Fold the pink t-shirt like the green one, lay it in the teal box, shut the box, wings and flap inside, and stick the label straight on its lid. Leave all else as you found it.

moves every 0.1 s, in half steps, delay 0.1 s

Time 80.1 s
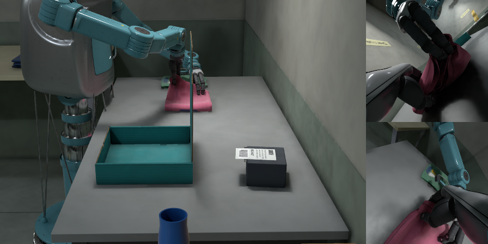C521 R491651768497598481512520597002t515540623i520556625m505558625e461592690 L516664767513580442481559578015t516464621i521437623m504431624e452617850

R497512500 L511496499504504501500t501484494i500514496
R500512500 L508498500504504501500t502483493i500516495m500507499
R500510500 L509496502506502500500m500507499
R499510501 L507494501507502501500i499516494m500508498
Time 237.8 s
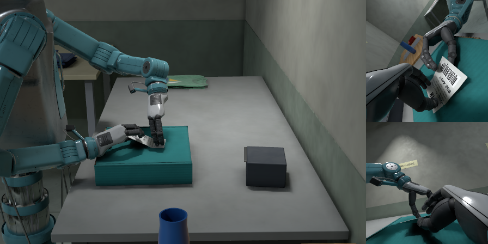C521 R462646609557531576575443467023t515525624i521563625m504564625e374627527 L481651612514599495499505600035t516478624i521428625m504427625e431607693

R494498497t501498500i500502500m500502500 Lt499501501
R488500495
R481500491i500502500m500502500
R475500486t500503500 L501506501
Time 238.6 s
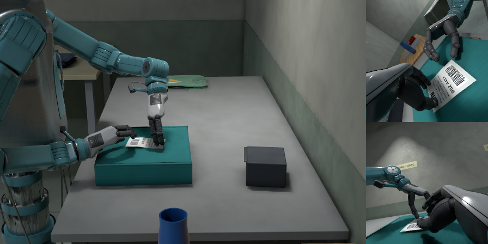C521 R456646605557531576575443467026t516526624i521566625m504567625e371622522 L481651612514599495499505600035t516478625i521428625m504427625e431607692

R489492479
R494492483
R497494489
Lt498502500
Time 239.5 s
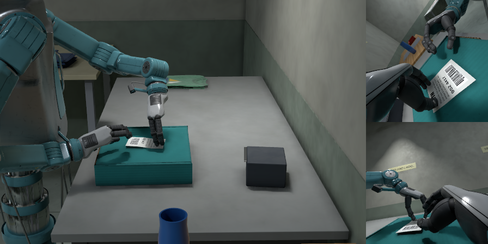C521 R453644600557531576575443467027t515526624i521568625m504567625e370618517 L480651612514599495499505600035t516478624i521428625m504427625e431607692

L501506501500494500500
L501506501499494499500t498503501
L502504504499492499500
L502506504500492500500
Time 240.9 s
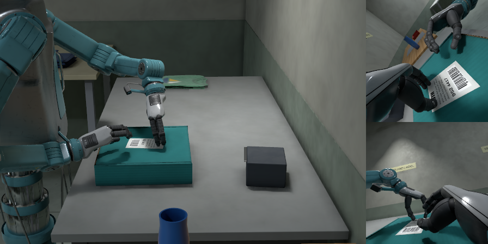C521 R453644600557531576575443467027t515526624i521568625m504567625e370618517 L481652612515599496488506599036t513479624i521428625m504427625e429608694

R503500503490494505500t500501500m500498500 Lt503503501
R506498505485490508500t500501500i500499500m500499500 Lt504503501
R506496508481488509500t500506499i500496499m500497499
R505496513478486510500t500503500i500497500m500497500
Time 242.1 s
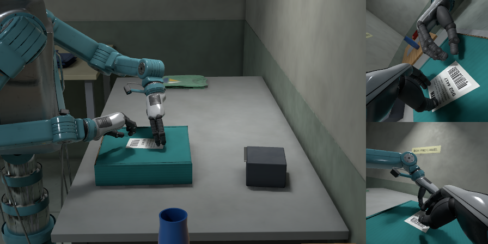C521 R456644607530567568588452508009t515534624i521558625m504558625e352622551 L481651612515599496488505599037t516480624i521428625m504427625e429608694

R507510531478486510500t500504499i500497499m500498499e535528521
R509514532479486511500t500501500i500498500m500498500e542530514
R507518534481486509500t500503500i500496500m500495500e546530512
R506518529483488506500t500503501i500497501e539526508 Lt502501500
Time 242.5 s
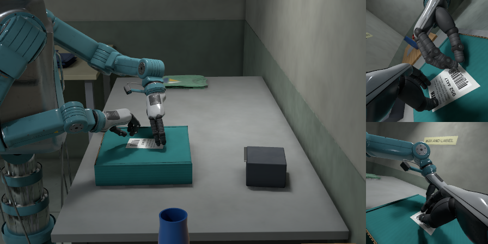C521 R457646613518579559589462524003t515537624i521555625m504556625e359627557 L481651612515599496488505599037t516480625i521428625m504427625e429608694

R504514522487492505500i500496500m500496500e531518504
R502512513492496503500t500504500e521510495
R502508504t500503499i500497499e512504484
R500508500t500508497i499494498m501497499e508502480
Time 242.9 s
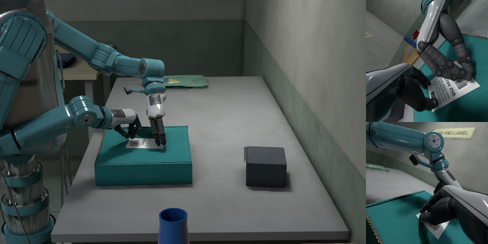C521 R457650618511585551589468533000t515540625i521552626m504551625e366632557 L481651612515599496488505599037t516479624i521428625m504427625e429608694

R500506500t501513495i499490496m501495498e508502480
R500506500t500506498i499495498m500498499e506502481 Lt501501500
Rt501502499i499497499m499500500e506502484 Lt501500500
R500502500i499497499
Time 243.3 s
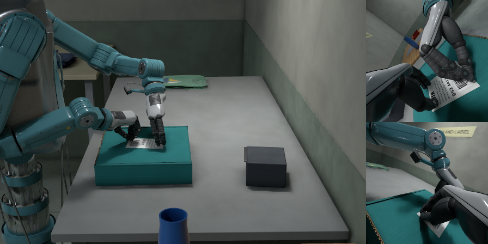C521 R457651618511585551589468533000t515542624i522550625m504549625e367632553 L481651612515599496488505599037t516479624i521428625m504427625e429608694

Rt501502499i500497499
Rm501500500
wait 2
R501502499t500503499e505500488
Re509500481 L500506500499498501500
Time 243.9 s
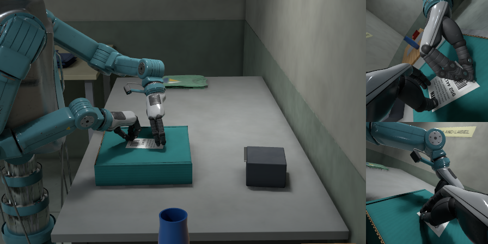C521 R457651618511585551589468533000t515541624i521551625m505549624e368632552 L481651612515599496488505599036t515479624i521428625m504427625e429608694

R501502496 L500506500499496501500t501500501
R500502494e508500480 L500506500500494500500
R500502494e510502474
R503500494e510500477 L499506501500496500500t502499500
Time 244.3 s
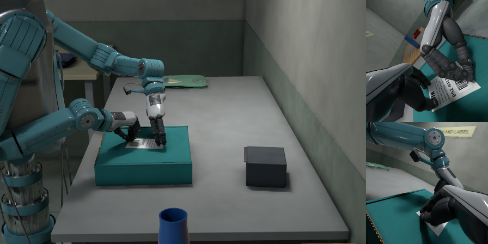C521 R457651617511585551589468533000t515541624i521550625m505550625e369632548 L481651612515599497486505599037t515479625i521428625m504427625e429609694

R503500494e510500480 L500506503500496500500t502499500
R500500494e509498478 L499506501499496501500
R498500496e508500480 L499506501499496501500
R500500497e508498483 L500506500500496500500t502499500
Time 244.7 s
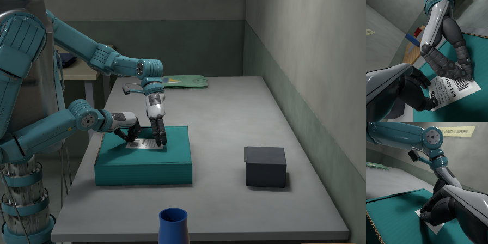C521 R457651616511585551589468533000t515541624i521550625m505550625e372632544 L481651612515599497483505598036t515479625i521428625m504427625e429609694

R501500499
hold
L497506500
Lt502499499
hold
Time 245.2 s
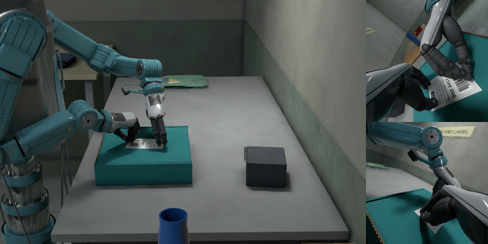C521 R457651615511585551589468533000t515541624i521550625m505550625e373632541 L481652612515599498482505598036t515479624i521428625m504427625e429609694

R503500500
R508502500e516504488
R508504500e522504482 Lt503499500
R508504500e518502484
R504506498
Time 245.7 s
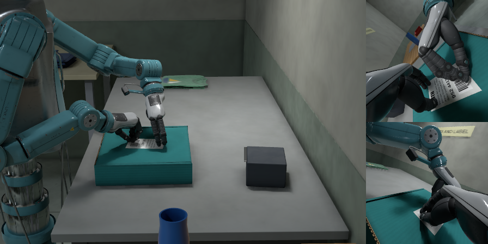C521 R459651615511585552589468533000t515541624i521550625m505549624e375632539 L481652612515599498482505598036t515479624i521428625m504427625e429609694

R503508497 L500504500499498501500t502500501
R501508496
R501508493 L500504500500496500500
R501508490 L500506500500496500500
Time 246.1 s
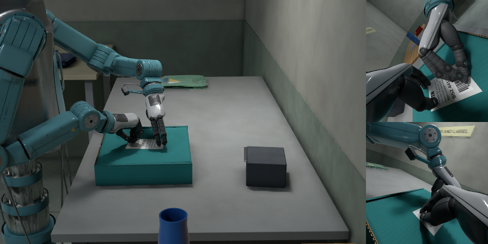C521 R459652615511585552589468533000t515541624i521550625m505549624e376632538 L481652612515599498480505598035t516478624i521428625m504427625e429609694

R501508490
R501508490 L499506501500496500500
R501508490
R501508490 L500506500499496501500t501501500
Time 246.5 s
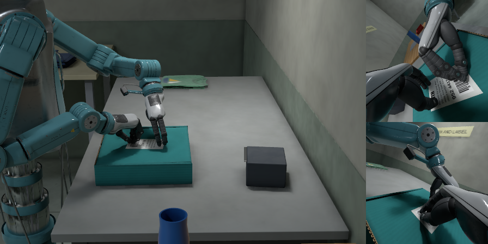C521 R459652614512585552589467533000t515541624i521550625m505550624e376632536 L481652612515599498478505597035t515478624i521428625m504427625e428609694

L500506500
R500508494
hold
hold
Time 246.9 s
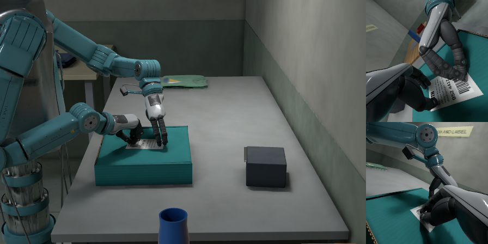C521 R459652613512585552589467533000t515541624i521550625m505550625e376631535 L481652612515599498477505597035t515478624i521428625m504427625e428610694

hold
R500506492 Lt502501500
R498506485
R496504475
R494504468 Lt502502501
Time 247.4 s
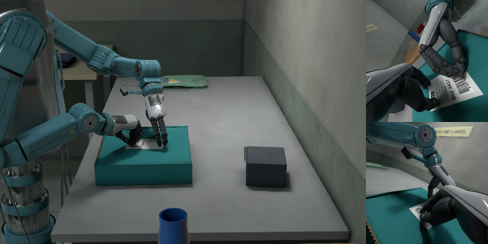C521 R459652611512585552589468533000t515541624i521550625m505550625e376631534 L481652612515599498477505597036t515478624i521428625m504427625e428610694

R493504466
R493504466
R491504468
R494504468
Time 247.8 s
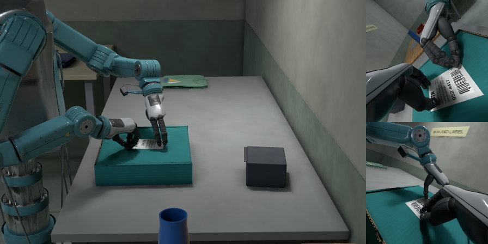C521 R458652604511585552589468533000t515541624i521550625m505550625e375627526 L481652612515599498477506597036t515478625i521428625m504427625e428610694

R494504468
R493504466
R493504466
R493504466
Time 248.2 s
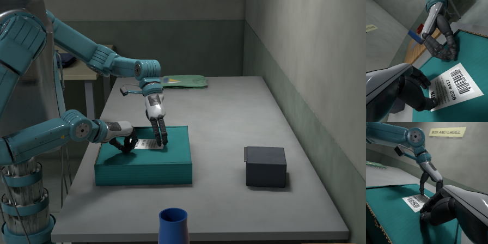C521 R456652597511585552589468533000t515541624i521550625m505550625e373622519 L481652612515599498477506597036t515478625i521428625m504427625e428610694

R493504466
R493506469 Lt502502500
R495506473
R495506479
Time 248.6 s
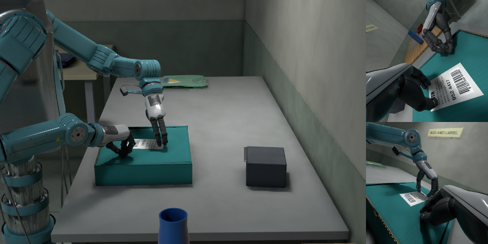C521 R455652591512585552589468533000t515541624i521550625m505550625e372615512 L481652612515599498477506597036t515478624i521428625m504427625e428610694

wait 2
R500506497
hold
Lt502503500i500499500m500499500
L494504500500504500500
L489504501500510500500t502506500i500497500m500497500
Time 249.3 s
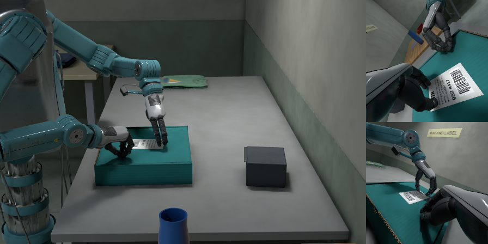C521 R454652589512585552589468533000t515541624i521550625m505551625e372613510 L481652612515599498477506597036t515479624i521428625m504427625e428610694

L482504502500518500500t502506501i500497500
L475504501500522500500t502506501i500497500m500497500
L470504500500522500500t502505501
L468504503499520501500t502504500
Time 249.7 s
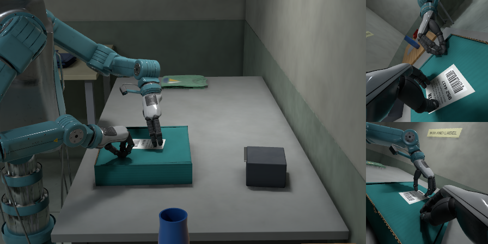C521 R454652589512585552589468533000t515541624i521550625m505551625e372613510 L477652612515599496488505599044t515483624i521425625m504424625e428609695

L465506503499518501500t502503500
L463506505500516500500t502502500e495500517
Rt501504499 L461504505501512501500t502500500
L462504503
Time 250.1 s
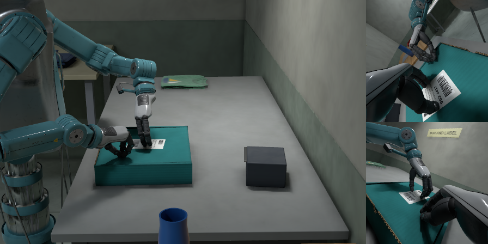C521 R454652589512585552589468533000t515541624i521550625m505551625e372613510 L470652613515599494501506600048t514486624i521424625m504423625e427610698

L462504503499502501500t502499500
Rt501503499 L465504503t502498500
L470504503
L477504501t502498500
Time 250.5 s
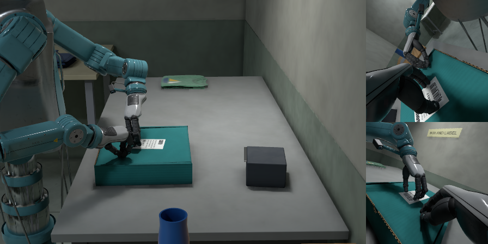C521 R454652589512585552589468533000t515541624i521551625m505551625e372613510 L463652613514599494504505600047t515485624i521424625m504423625e424611702

L487504502
Lt502498500
hold
hold
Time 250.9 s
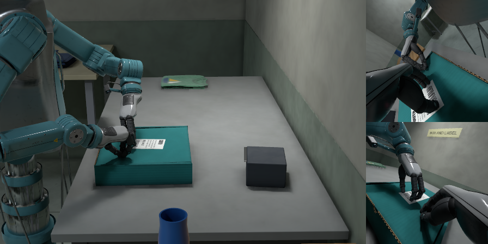C521 R454652589512585552589468533000t515541624i521551625m505551625e372613510 L460652614514599494504505600045t515484624i521424625m504423625e423612703

Lt501498500i500501500m500501500
Lt501492499i500505499m500503499
Lt501483497i500511498m500506498
L503502500t502470493i500518496m500510498
L506502500t502474492i500517496m500510498
L507500498t502478492i499516496m500511498
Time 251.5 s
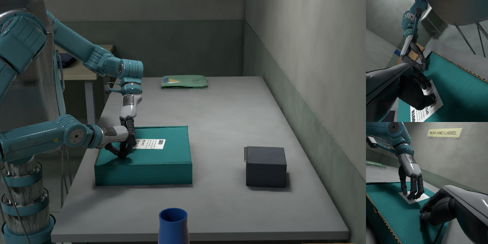C521 R454652589512585552589468533000t515541624i521551625m505551625e372613510 L460652614514599494504505600012t516462620i521439622m504431623e423612703

L507500498t501492498i499507499
L510498498t498519507i500490504m500495503
L513500498t499514506i501493503m500495503
Ri500498499 L515500498t499514505m500498502
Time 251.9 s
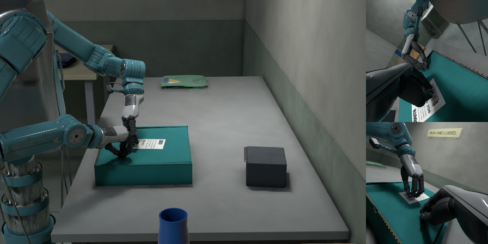C521 R454652589512585552589468533000t515541624i521551625m505551625e372613510 L462652613514599494504506600008t516461621i520440624m504435624e424611702

L518500498t499503502i501501501m500504501
L521500498
L525502499t500497500i500501500m500500499
L530502497t501490497i499505498m500502498
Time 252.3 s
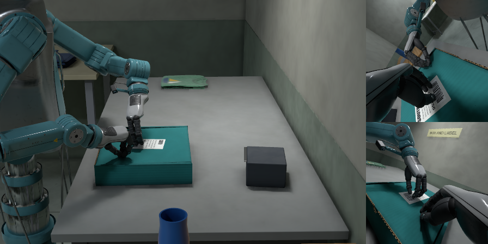C521 R454652589512585552589468533000t515541624i522551625m505551625e372613510 L466652613514599494504506600015t515467624i522438625m504437626e425610700

L532502497t499501500i500501500m500501500
L537500495
L542500495i500498501m500501501
L547500496t499504501
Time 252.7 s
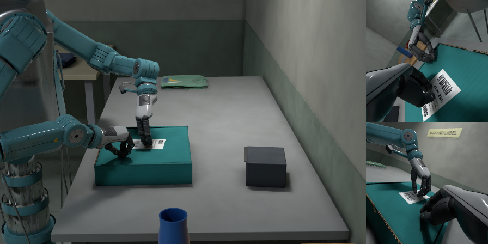C521 R454652589512585552589468533000t515541624i522551625m505551625e372613510 L473652612513599494504506600012t515465624i521439625m504438625e428609697

L542500498
L535502497t500503501
L524502497
hold
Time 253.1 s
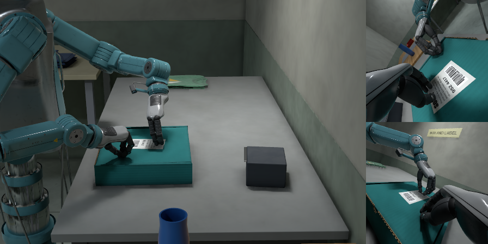C521 R454652589512585552589468533000t515541624i522551625m505551625e372613510 L481652612513599494504506600014t516468624i521439625m504439625e431606692

Ri499497499
Lt499501501
Lt498501501
R501500499501500501500i500498499 L500498500t498503501i500499500m500499500
R507490498504500501500t500499500i500501500m499501500 L500488500t498503500
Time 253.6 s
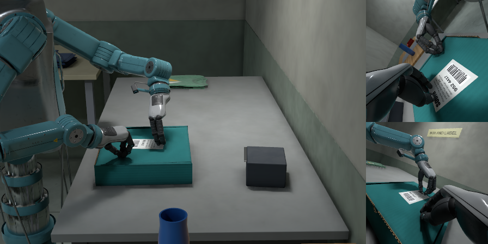C521 R454652589511585552589468533000t515541624i521551625m505551625e372613510 L482652612514599494504506600014t516468625i521439625m504439625e432606691

R513476501508500500500t500495500i500507500m499507500 L500474500t499504500i500496500m500496500
R516464501514500497500t500494501i500507500m500508500 L500462503t500502499i500497500
R517462499513500495500 L500460506t501502499i500496500m500496500
R517466499507500498500t500495500i500506500m500506500 L499466507t501502499i500497500m500497500
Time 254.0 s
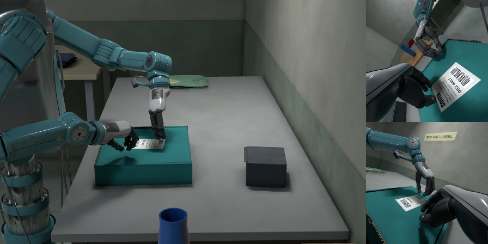C521 R457646589512581558588464531005t515537624i521557625m504557625e375611507 L482646612514599494504506600021t514472625i521436625m504435625e433604692

R517470496506500500500t500495500i500505500m500505500 L499472510t501504500i500496500m500496500
R515472492506500500500t500494500i500506500m500506500 L499474513i500496500m500496500
R514476488504500498500 L499474516t500505500i500495500m500495500
R513478485504500498500t501495500i500505500m500505500 L499476518
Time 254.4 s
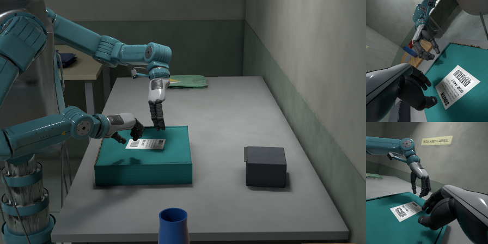C521 R460640588513578561588463529018t515531624i521563625m504563625e378610504 L482639614514599494504506600029t515475624i521431625m504431625e434602695

R515478484504500498500t501495500i500504500m500504500 L500478521t500505500i500496500m500496500
R513480482504500498500t500494500i500505500m500505500 L500480521i500497500m500497500
R513480480504500498500i500504500 L500480521t500505500i500496500m500496500
R512482478503500500500t500495500i500505500m500505500 L500482524i500497500m500497500
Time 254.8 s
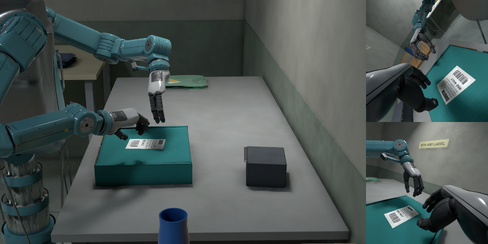C521 R463635584513576563587461528029t515525624i521569625m504569625e382605499 L482635619514599494504506600039t515480624i521426625m504426625e433600698

R512482478504500501500t500496500i500504500m500504500 L498482526t500504500i500496500m500496500
R513484480506502500500t500495500i500505500m500505500 L498484526t500504500i500496500m500496500
R512484478504502498500t500496500m500504500 L498484526t500504500i500496500m500496500
R510484477504500498500t500494500i500505500m500505500 L498482526t500504500i500496500m500496500
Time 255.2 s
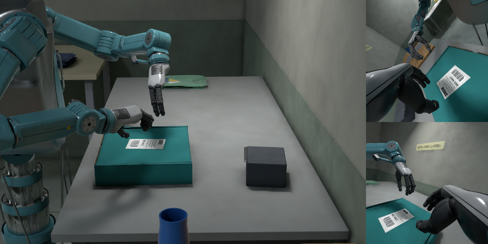C521 R466631580514574566588460526040t515520624i522574625m504574625e385597494 L481631624514599494504506600049t515485624i521421625m504421625e433598703

R510484480m500504500 L500482527t500504500i500496500m500496500e498484523
R512484481503500500500t500494500i500506500m500505500 L500482524t500504500i500496500m500496500
R512484481i500504500 L500482524t500504500i500496500m500496500
R511484483501500499500t500494500i500506500m500506500 L500482524t500504500i500496500m500496500
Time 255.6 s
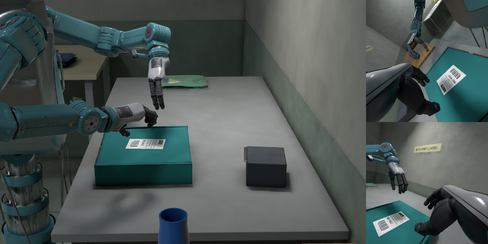C521 R468627575514572568587459526052t515514624i522580625m504580625e389587489 L481627630514599494504506600058t515489624i521416625m504416625e432596707

R512486481501502499500t500496500i500503500m500504500e509466490 L498482526t501504500i500496500m500496500
R511488483t500494500i500505500m500506500e494490500 L498482526t501505500i500496500m500496500
R509484484503500500500t501497500m500503500e478516507 L498482526i500497500m500497500
R509482484t501495500i499506500m500505500 L500482524t500505500i500496500m500496500
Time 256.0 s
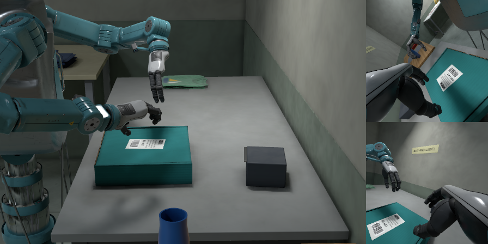C521 R471624572515572568588458525063t515508624i522585625m504586625e391581487 L481623635514599494504506600068t515495624i521412625m504412625e431594711

R509482484i499503500 L500482527i500496500m500496500
R508486483501500499500t500494500i500506500m500506500 L498484528t500505500i500495500m500495500
R509486481t500496500i500503500m500503500e478536518 L498484528
R509486481503500500500t500494500i500506500m500506500e481532515 L498484528t500505500i500496500m500495500
